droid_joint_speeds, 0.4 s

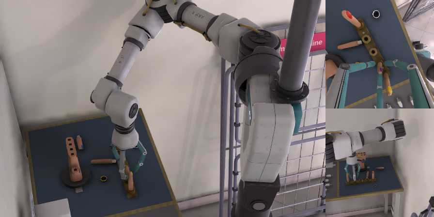R joints 89 50 -120 111 -104 62 102, 394 -191 54, 0 0 -100, -80 60 0, 30, tips 0 -21 199, 19 11 200, -18 10 200. Torso joints 454. Base. Camera 202 904 1357, 5 -73 -68, -100 -7 0

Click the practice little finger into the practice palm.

[0.01, -0.01, -0.02, 0.00, 0.00, -0.01, 0.00, 0.89, 0.000, 0.012, 0.000, -0.014, -0.008, 0.001, 0.012, -0.007, 0.000, 0.002, 0.000, 0.000, 0.000]
